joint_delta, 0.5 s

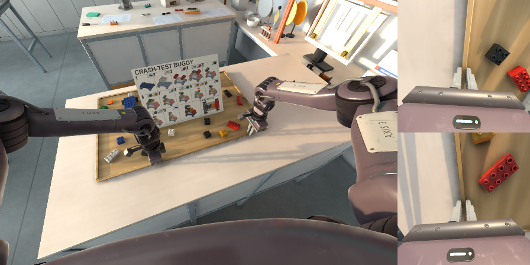R joints 85 37 -122 60 -56 13 17, 574 -345 21, 1 0 -100, 98 20 1, 10. L joints 89 24 -124 88 -55 -1 77, 479 124 21, 1 0 -100, 98 20 1, 10. Torso joints 885. Base. Head -8 54. Camera 135 -10 686, 58 -8 -81, -14 -99 0

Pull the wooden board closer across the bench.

R528617482675517430529491 L487524509616488431574490 B500500500 E500500
